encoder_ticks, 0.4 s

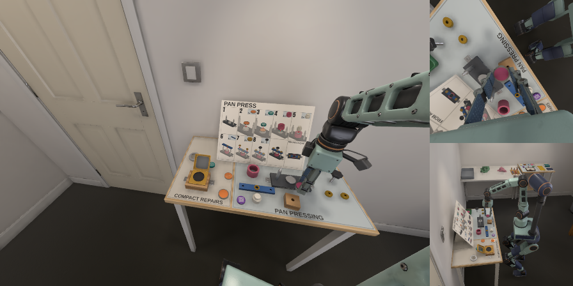R joints 45 2 41 119 -2 60 -81, 393 -28 112, 0 -1 -100, -98 20 0, 43. Torso joints 225. Base. Camera 0 164 551, 72 27 -64, 34 -94 0
2557,2073,2519,3397,2024,2730,1129,43,225,0,0,2048

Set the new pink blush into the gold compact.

2478,2061,2580,3408,2038,2731,982,39,225,0,0,2048
